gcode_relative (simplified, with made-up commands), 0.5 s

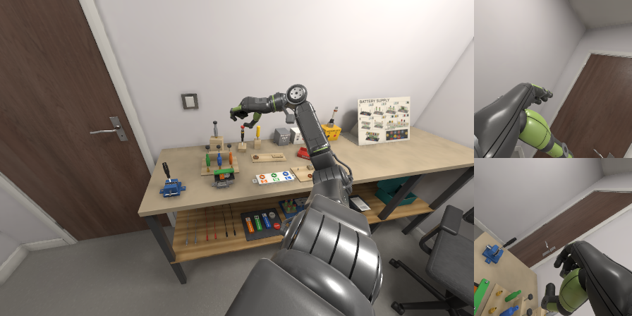R 418 -538 1151, 59 9 -80, 61 60 52, 18, tips 16 24 107, 17 70 107, 6 43 74, -10 40 66, -22 39 59. L 411 273 1335, 78 -61 -16, -61 -68 -40, 96, tips 15 12 123, 21 -106 124, 4 -106 125, -13 -107 122, -28 -104 102. Base. Head -53 35. Camera 73 -70 1395, 49 -65 -57, -80 -60 0

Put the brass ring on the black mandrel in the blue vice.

T1 G91 G1 X0.8 Y-0.3 Z-0.9 A0.0 B0.0 C0.0 S17.7
T2 G91 G1 X0.9 Y-0.3 Z-0.2
M100 (base) 47.0 -3.5 -16.5
